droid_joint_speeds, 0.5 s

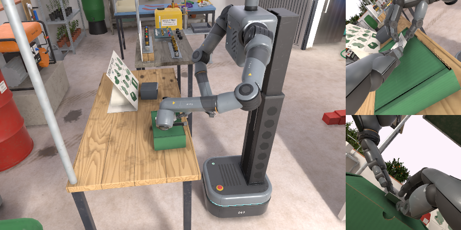R joints 40 6 -105 73 -49 -87 122, 443 159 903, 77 14 -62, 62 10 78, 11, tips 18 40 123, 25 66 124, 6 68 124, -14 68 121. L joints 20 59 -36 90 102 -61 -75, 495 274 861, 1 -8 -100, -11 99 -8, 29, tips 58 -103 74, 33 -144 95, 6 -154 101, -22 -144 97. Torso joints 773. Base. Camera 495 1281 1655, -3 -83 -55, -100 6 -3

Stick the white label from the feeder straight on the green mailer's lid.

[0.00, 0.00, 0.00, 0.00, 0.00, 0.00, 0.00, 0.91, 0.002, 0.008, -0.001, 0.000, 0.000, 0.000, 0.000, 0.000, 0.000, 0.000, 0.000, 0.000, 0.01, -0.03, -0.01, -0.04, 0.00, -0.01, -0.02, 0.72, 0.000, 0.000, 0.000, 0.000, 0.002, 0.002, 0.000, 0.002, -0.001, 0.000, 0.000, 0.000, 0.000, 0.000, 0.000, 0.000]
